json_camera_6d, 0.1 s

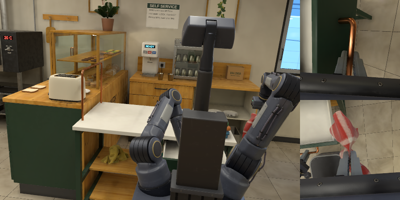R 559 100 1343, -2 86 51, 99 10 -13, 3. L 249 403 1438, 25 55 80, -12 84 -53, 12. Base. Camera 1452, 6 -96 -27
{"right": {"position": [0.559, 0.100, 1.343], "rotation": [0.159, -0.498, 0.853, 0.987, 0.098, -0.127], "gripper": 0.003}, "left": {"position": [0.249, 0.403, 1.438], "rotation": [0.961, -0.037, -0.276, -0.121, 0.837, -0.534], "gripper": 0.012}, "base": [0.000, 0.000, 0.000]}

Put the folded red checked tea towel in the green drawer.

{"right": {"position": [0.558, 0.099, 1.343], "rotation": [0.159, -0.498, 0.852, 0.987, 0.097, -0.128], "gripper": 0.005}, "left": {"position": [0.244, 0.408, 1.424], "rotation": [0.961, -0.027, -0.276, -0.138, 0.816, -0.561], "gripper": 0.008}, "base": [0.000, 0.000, -0.001]}
